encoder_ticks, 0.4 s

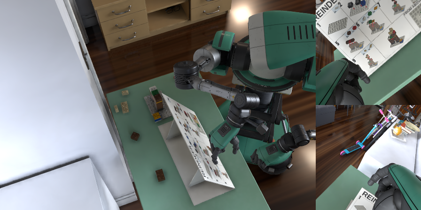R joints 136 20 -78 74 69 -109 93, 632 -81 385, 16 17 -97, 72 -69 0, 40, tips 15 9 124, 15 85 125, 7 44 74, -10 40 66, -21 39 59. L joints 87 53 -61 123 81 -68 8, 486 56 122, 0 -4 -100, -52 85 -3, 30, tips 15 -16 124, 15 -77 125, 7 -44 74, -10 -40 66, -22 -39 59. Torso joints 105. Base. Camera 1163 -52 1546, -49 -23 -84, -30 95 -8
3594,2274,1164,2889,2828,806,3108,40,15,9,124,15,85,125,7,44,74,-10,40,66,-21,39,59,3042,2646,1356,3447,2970,1272,2144,30,15,-16,124,15,-77,125,7,-44,74,-10,-40,66,-22,-39,59,105,0,0,2048

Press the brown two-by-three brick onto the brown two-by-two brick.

3520,2495,1186,3044,2860,927,2883,41,15,8,124,15,85,125,7,44,74,-10,40,66,-22,39,59,3044,2645,1357,3448,2971,1271,2145,29,15,-16,124,15,-78,125,7,-44,73,-10,-40,66,-21,-39,59,104,0,0,2048
